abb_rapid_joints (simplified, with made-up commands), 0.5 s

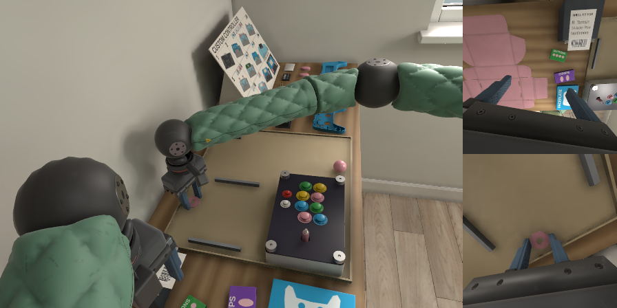R joints 85 9 -87 60 -95 89 -125, 962 76 818, 0 0 -100, 7 100 0, 37. L joints 107 62 -93 104 100 -99 43, 742 394 1043, 0 0 -100, 0 -100 0, 110. Torso joints 539. Base. Camera 514 461 1447, 46 -61 -65, -84 -52 -11
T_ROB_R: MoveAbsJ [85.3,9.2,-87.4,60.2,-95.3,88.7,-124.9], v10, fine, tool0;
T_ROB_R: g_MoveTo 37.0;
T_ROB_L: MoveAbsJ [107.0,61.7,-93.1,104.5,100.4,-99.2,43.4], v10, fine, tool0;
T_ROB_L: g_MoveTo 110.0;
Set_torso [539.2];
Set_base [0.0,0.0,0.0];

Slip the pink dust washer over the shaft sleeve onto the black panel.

T_ROB_R: MoveAbsJ [86.7,12.7,-86.7,69.5,-94.2,91.0,-116.7], v150, fine, tool0;
T_ROB_R: g_MoveTo 0.0;
T_ROB_L: MoveAbsJ [107.0,61.7,-93.1,104.6,100.4,-99.3,43.5], v10, fine, tool0;
Set_base [0.1,0.0,0.0];
